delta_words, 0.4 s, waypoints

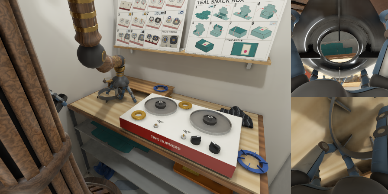R -197 529 999, -6 100 3, 43 0 90, 0, tips 0 -7 178, 129 0 171, 0 10 178, -126 0 173. L -562 418 666, 12 98 13, -99 13 -5, 195, tips 0 126 167, 127 0 167, 0 -127 168, -127 0 167. Base. Camera 1362, -1 47 88, 100 1 0

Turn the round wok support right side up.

R left 5 up 27 away 3 tipaway 1 tipleft 2t500516489i501500500m500475483r499500500 L up 1 tipaway 0t494459511i434499513m500564513r563500512 B500500500
